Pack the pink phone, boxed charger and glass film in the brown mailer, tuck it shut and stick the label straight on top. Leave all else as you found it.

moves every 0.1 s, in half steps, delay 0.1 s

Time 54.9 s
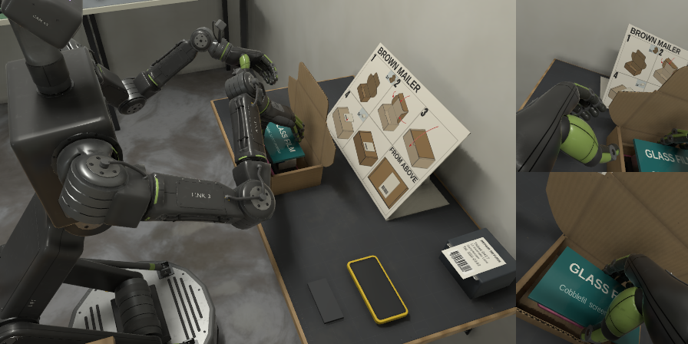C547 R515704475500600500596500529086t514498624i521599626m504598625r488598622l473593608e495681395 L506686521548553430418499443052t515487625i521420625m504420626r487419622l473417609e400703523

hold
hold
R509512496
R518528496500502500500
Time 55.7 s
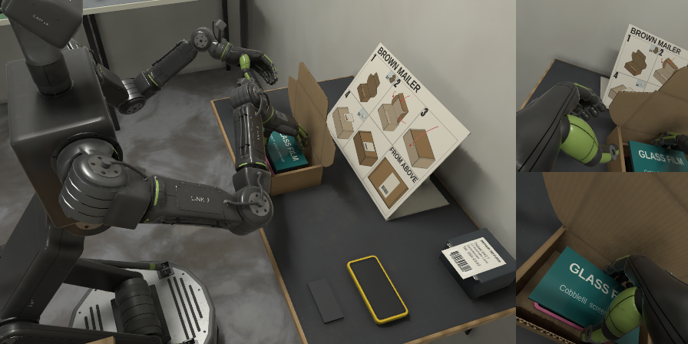C547 R517712475500600500596500528086t514498624i521599626m504599625r488599622l473593608e493684393 L506686521548553430418499443052t515487625i521420625m504420626r487419622l473417609e400703523

R499514498
Rt501511501i499495501m500497500r500498500
R501498498t500504500i500498500m500499500r500499500l500501500
Rt500499500i500501500m500501500r500501500
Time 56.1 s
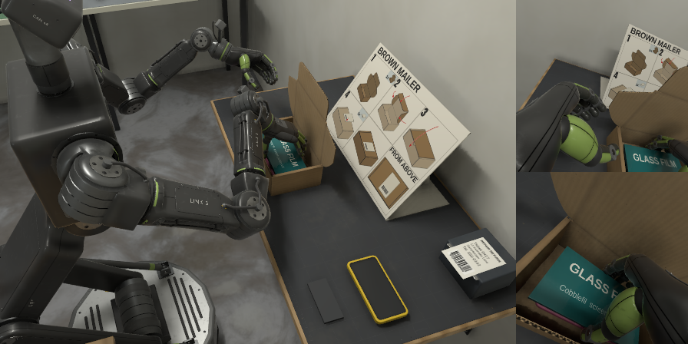C547 R517717475500600500596500528086t515497624i521599626m504599625r488599622l473593608e492686392 L506686521548553430418499443052t515487625i521420625m504420626r487419622l473417609e400703523

R499498498t499497500i500503500m500503500r500503500l500503499
Rm500503500r500503500
Ri500501500
Rt500498500i500499500r500499500l500506497
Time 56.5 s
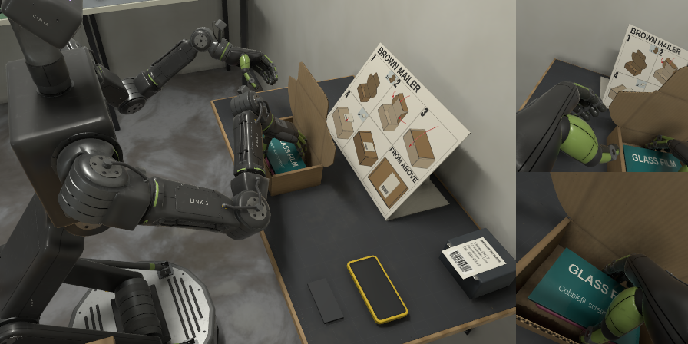C547 R517717475500600500596500528092t514494624i521602625m504601625r487601622l473596607e492686392 L506686521548553430418499443052t515487625i521420625m504420626r487419622l473417609e400703523

Rr500499500
hold
Rl499501499
hold
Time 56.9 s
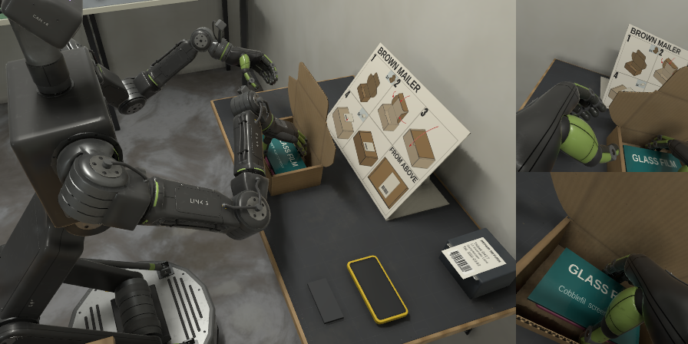C547 R517717475500600500596500528094t514492624i521601626m504602625r487601622l473601604e492686392 L506686521548553430418499443052t515487625i521420625m504420626r487419622l473417609e400703523

R499492498t501500500r500501500
R499460498
R497426497501500498500t501497499i500503499m500503500r500504500l499505497e518466511
R495412495502498492500e520460510
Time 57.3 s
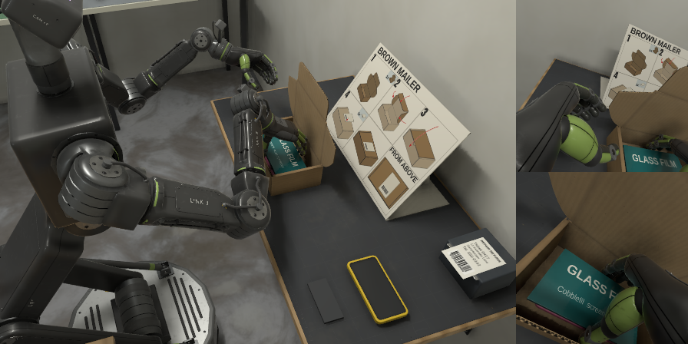C547 R517711475500600500596500528094t515492624i521601625m504602625r487602622l473598606e494683393 L506686521548553430418499443052t515487625i521420625m504420626r487419622l473417609e400703523

R494412492504496486500e525454500
R494414490508496477500t500499500l499504498e530450489
R495416488512494470500e525458484
R493418488513492468500e519466484
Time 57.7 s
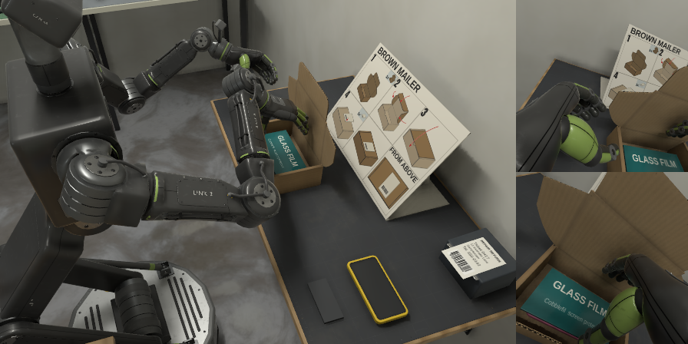C547 R517695474511599504595489530096t515489623i521604625m504605625r487605622l473600604e498675393 L506686521549553430418499443052t515487625i521420625m504420626r487419622l473417609e400703523

R493418488511492466500
R495418488511492466500
R495420488513492466500
R497422489513492466500
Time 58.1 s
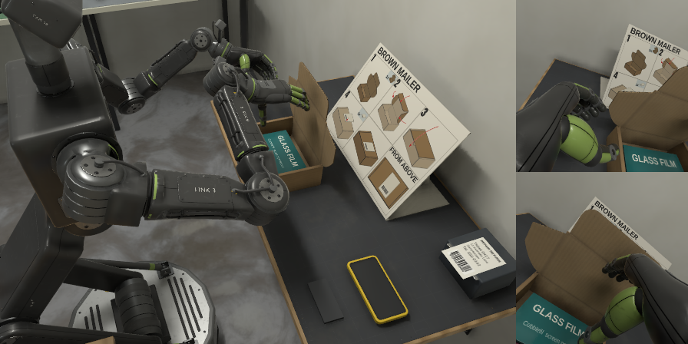C547 R517678472534593514587463533096t515489623i521604625m504605625r487605622l472603603e502669389 L506686521548553430418499443052t515487625i521420625m504420626r487419622l473417609e400703523

R506426493513492468500
R532444502509496475500
R561466512507498481500
R580498519506498487500
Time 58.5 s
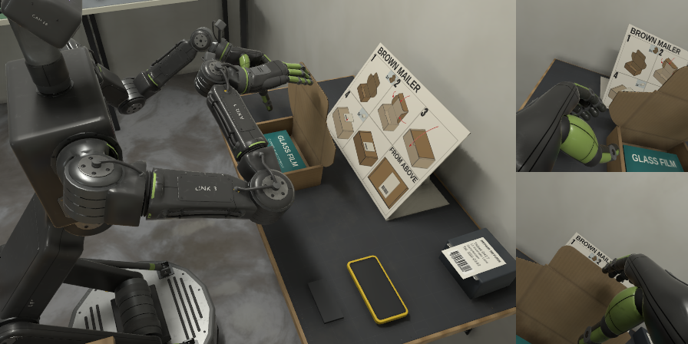C547 R520663472553582523574442533096t515489623i521604625m504605625r487605622l472603603e504664386 L506686521549553430418499443052t515487625i521420625m504420626r487419622l473417609e400703523

R585524523504500493500
R577542521503500495500
R562548516
R537546508503500497500
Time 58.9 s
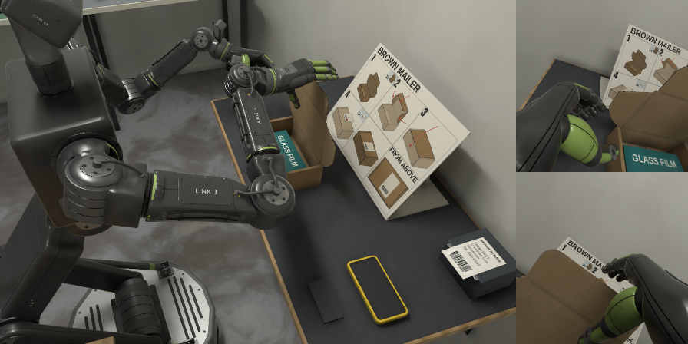C547 R538666477558577526570436532096t515489623i521604625m504605625r487605622l472603603e504666384 L507686521548553430418499443052t515487625i521420625m504420626r487419622l473417609e400703523

R516540502503500495500
R501524498508500486500e494520490
R491512496512500476500
R481506493514500471500
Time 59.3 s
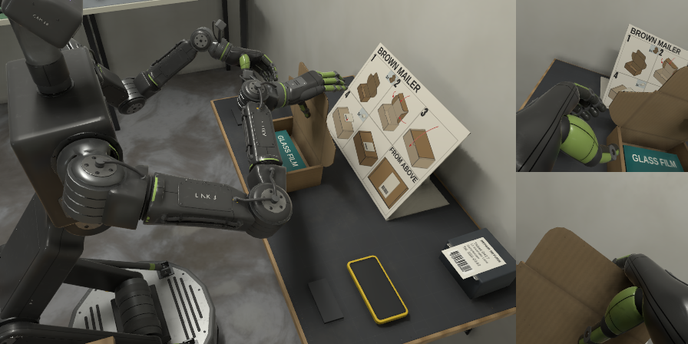C547 R543674479562573528566432530096t515489623i521604625m504605625r487605622l472603603e502671382 L506686521549553430418499443052t515487625i521420625m504420626r487419622l473417609e400703523

R475512491515502467500
R468526489515502467500
R466542489514500471500
R473562491515500473500l500498501e475544491
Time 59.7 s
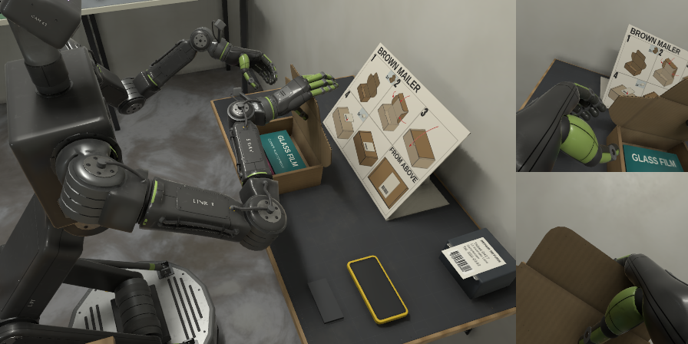C547 R537673477579550535545413522096t515489623i521604625m504605625r487605622l472605602e499679379 L506686521549553430418500443052t515487625i521420625m504420626r487419622l473417609e400703523

R487578494517500476500e474544497
R502570501517500474500l501497502e474540505
R506552500514500479500e481530509
R499496496504500499500l500501499e501502498
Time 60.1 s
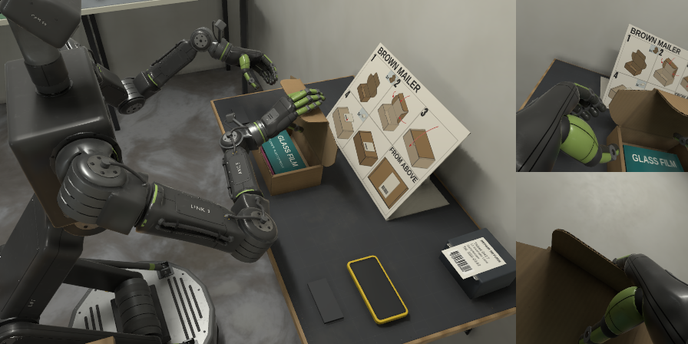C547 R534685477586533538530406515096t515489623i521604625m504605625r487605622l472601604e495686379 L507687521548553430418499443052t515487625i521420625m504420626r487419622l473417609e400702523

R495440488494500521500t500509501i500494501m500494500r500495500l499500500e518474486
R495422474489496532500t500515501i500497501m500488500r500489500l499502499e524460471
R496438460491490533500t500514501m500488500l500503499e522460454
R499464440498484531500t500511500m500488500r500490499e516468426
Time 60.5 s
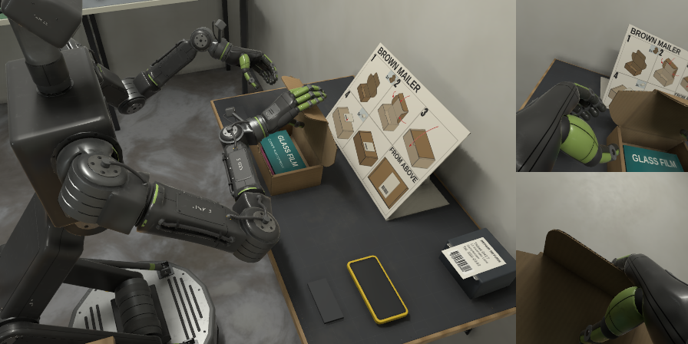C547 R534678475582543538539410517087t515497625i521600625m504599625r487600622l472602603e497682376 L506686521549553430418499443052t515487625i521420625m504420626r487419622l473417609e400702523

R504486424502480530500t500511500m500488500r500489500e506472398
R506498417504480530500t500505500m500489500r500489500e497470387
R506500421504482530500t500505500m500495500r500495500e490464390
R512500433509486529500i500498501m499500500r500501500l500499501e485466409
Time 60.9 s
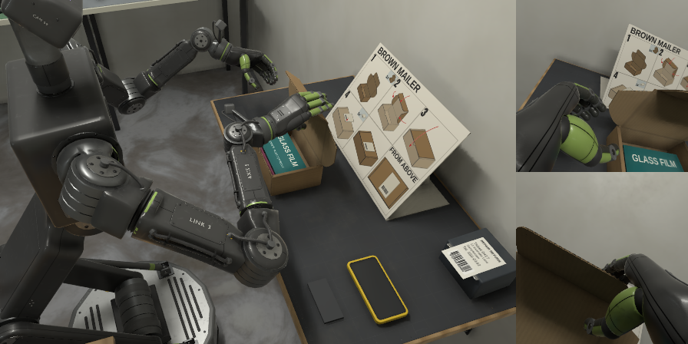C547 R534675459562562548558422525066t515511625i521601625m504582625r488584622l473603603e499673350 L507686521548553430418499443052t515487625i521420625m504420626r487419622l473417609e400703523

R518496449513492528500t501516498i500490502m500498499
R522494464517498529500t500502500i500489500m500498500r500496500l500491504
R527494476519502530500r500495500l500492504
R530494481519506530500i500496498
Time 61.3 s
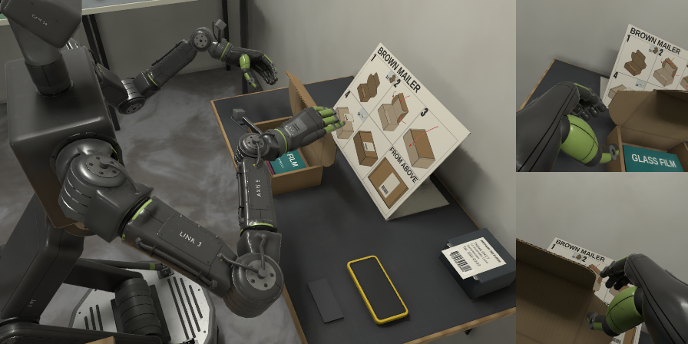C547 R537675450547568557571433521051t516520624i521592627m504581625r487585622l473600605e496670341 L506686521548553430418499443052t515487625i521420625m504420626r487419622l473417609e400702523

R531492485521508530500i500492499l500491503
R531492485521508528500t500506499i500498500m500498500l500488502
R528498487519508528500t501522496i500492500m500494499 L502498501
R524506488519508530500t500502500i500497500m500499500 L523498508500496500500
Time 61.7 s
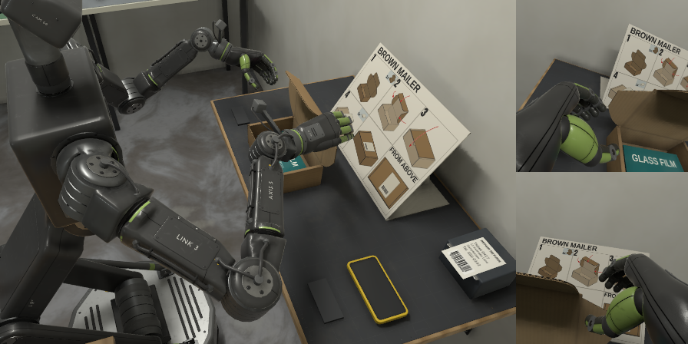C547 R544674446533567566587450507050t515517624i520585625m504579625r488581622l473585609e495668338 L507686521548553430418499443052t515487625i521420625m504420626r487419622l473417609e400702523

R519512493521508530500t500492501i501496500m500502500e500500500 L547498517500492500500
R514520495521508530500 L558498515500492500500
R509528498521508530500i500499500 L554498506500490500500
R504534501521508528500 L549498488502490501500
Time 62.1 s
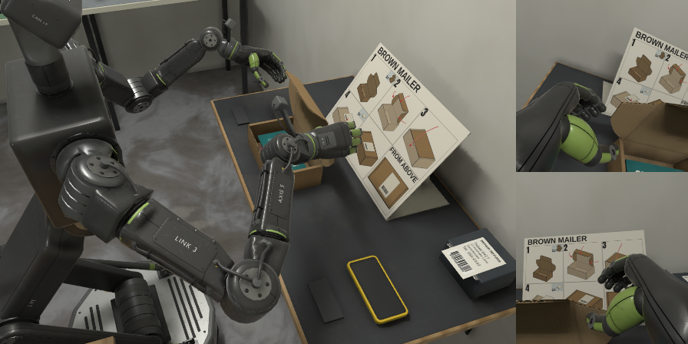C547 R548677445524564573595469496049t515516625i521581625m504579625r488581622l472583609e495669338 L515686524551553432420499439052t515487625i521420625m504420626r487419622l473417609e407701523

R501538502519508528500 L543498470502492499500
R501538502519508530500 L541496455501492498500
R499536504519508528500 L536498452500492500500
R499522502512506518500 L521496466
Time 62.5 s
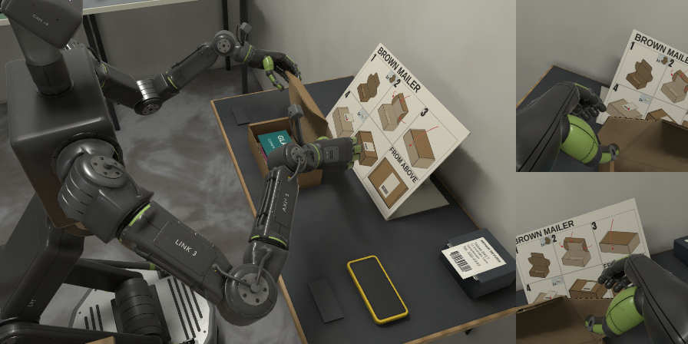C547 R548685446515557581599492488051t515514625i521580625m504580625r488581622l472583609e493674339 L526687519555553436424499435052t515487625i521420625m504420626r487419622l473417609e415701519

hold
R498498501500500500500
hold
hold
